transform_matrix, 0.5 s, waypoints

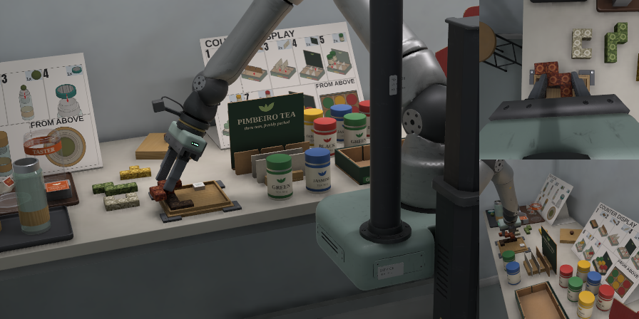R 375 450 62, -4 52 -85, 100 9 1, 48. Camera -1214 718 692, 90 -25 -35, -28 -96 -6
matrix: -0.080 0.996 -0.039 0.375 0.851 0.088 0.518 0.450 0.519 0.008 -0.855 0.062; gripper: 0.048

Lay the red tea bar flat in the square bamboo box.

matrix: -0.006 1.000 0.001 0.391 0.856 0.004 0.516 0.392 0.516 0.004 -0.856 0.054; gripper: 0.038
